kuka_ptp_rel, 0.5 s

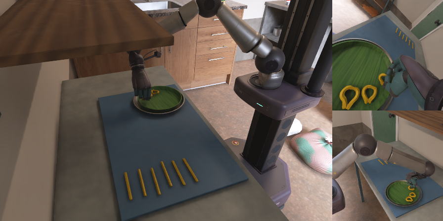R joints 38 53 11 67 25 78 -122, 556 -195 43, 0 0 -100, 12 99 0, 0, tips 17 36 106, 19 51 107, 7 43 69, -10 41 62, -22 40 56. Torso joints 553. Base. Camera 842 590 586, -36 -73 -59, -90 44 -1

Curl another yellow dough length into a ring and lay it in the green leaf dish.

PTP_REL {A1 -0.42, A2 1.29, A3 0.25, A4 0.79, A5 0.01, A6 -2.14, A7 -0.49}
